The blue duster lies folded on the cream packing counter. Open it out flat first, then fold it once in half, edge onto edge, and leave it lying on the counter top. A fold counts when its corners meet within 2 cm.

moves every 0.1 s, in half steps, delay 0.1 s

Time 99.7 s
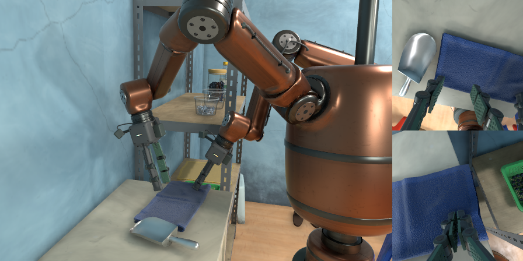C514 R506615514456589512528500596003e581492549 L477593469530595491528500596054e504479418

R516484494
R519488492
R519494492
R518496493
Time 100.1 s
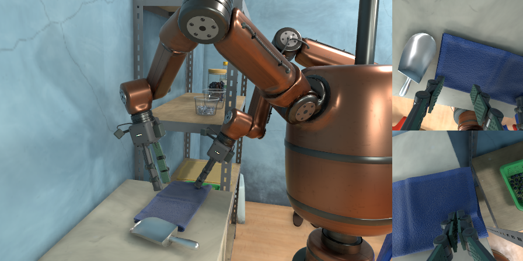C514 R508613513456589512528500596003e582490549 L477593469530595491528500596054e504479418

hold
hold
hold
hold
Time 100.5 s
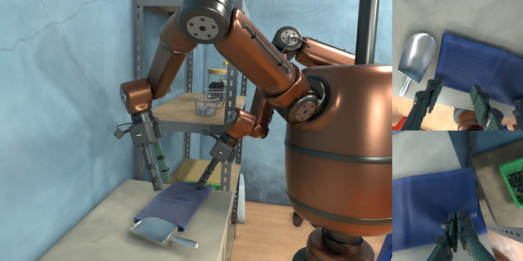C514 R509613513456589512528500596003e582490549 L477593469530595491528500596054e504479418

R502502499500500500505
R502506499500500500513
R500508500
R501508502500500500518
